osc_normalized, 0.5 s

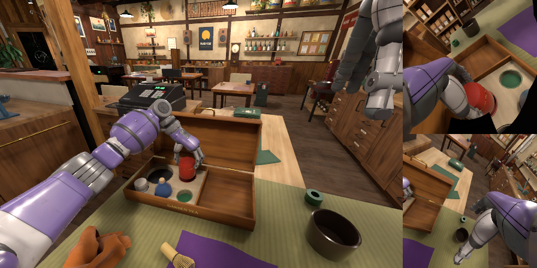R 419 -23 429, 0 0 -100, 100 0 0, 96, tips 15 -12 123, 21 106 124, 4 106 125, -13 107 122. L 578 314 92, 0 0 -100, -24 97 0, 59, tips 15 -3 124, 24 -76 125, 6 -78 125, -10 -43 56. Base. Head 29 28. Camera 187 44 466, 78 43 -46, 48 -88 0

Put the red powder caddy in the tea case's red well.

[0.000, 0.000, 0.000, 0.000, 0.000, 0.000, -1.00, 0.000, 0.000, 0.000, 0.000, 0.000, 0.000, 0.000, 0.000, 0.000, 0.000, 0.000, 0.000, 0.016, -0.015, -0.069, 0.000, 0.000, 0.000, 0.07, -0.007, -0.004, 0.003, 0.001, -0.006, -0.001, 0.000, 0.000, 0.000, 0.000, 0.000, 0.000, 0.000, 0.000, 0.000, 0.000, 0.000]
